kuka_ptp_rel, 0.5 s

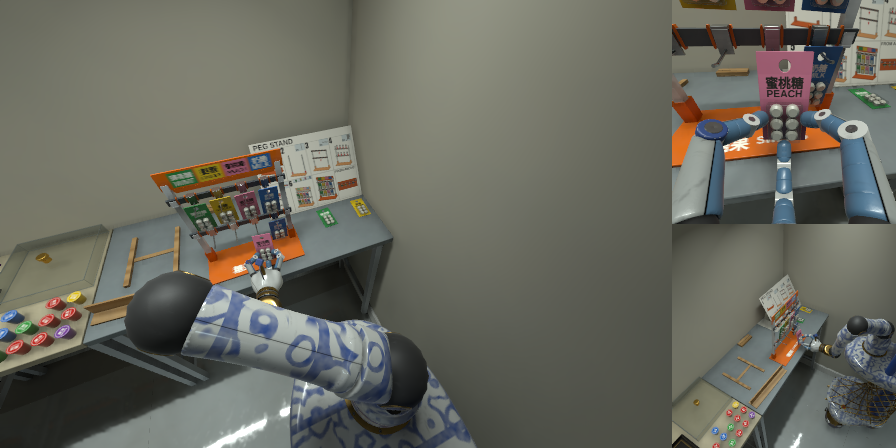R joints -65 54 -21 135 53 -67 136, 510 165 79, 97 -12 -22, -22 -85 -48, 39, tips 0 -29 146, 25 16 146, -21 13 145. Torso joints 536. Base. Head -22 48. Camera 13 122 739, 62 -25 -74, -38 -93 0

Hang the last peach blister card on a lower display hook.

PTP_REL {A1 2.08, A2 3.44, A3 -2.53, A4 -2.35, A5 -6.75, A6 -1.61, A7 3.18}
GRIP(24.3)
